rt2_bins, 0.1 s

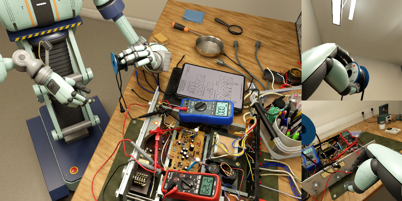R 470 27 219, 2 74 -67, 100 -3 0, 16, tips 15 25 124, 15 68 125, 6 44 74, -10 40 66. L 496 134 343, 6 -100 4, -49 -6 -87, 37, tips 15 -20 123, 24 -73 125, 5 -71 125, -10 -43 56. Camera 1066 -112 879, -55 35 -75, 49 87 5

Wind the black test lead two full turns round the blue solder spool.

0 128 128 128 128 128 128 211 128 128 128 128 128 128 128 128 128 128 128 128 128 128 128 128 128 128 197 128 128 128 128 128 128 128 128 128 128 128 128
